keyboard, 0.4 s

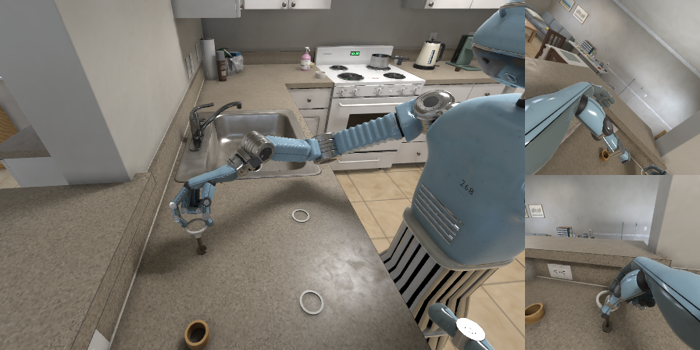R -166 448 403, 1 79 -62, -99 -7 -11, 21, tips 17 53 128, 17 114 128, 7 69 76, -10 63 63, -21 61 56. L 107 229 51, -56 16 81, 82 -5 58, 108, tips 16 -23 126, 25 -155 127, 7 -155 127, -11 -156 122, -28 -156 103. Camera 557, 0 60 80, 100 0 0

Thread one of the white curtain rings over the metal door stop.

R> a1 f40 s1 x15
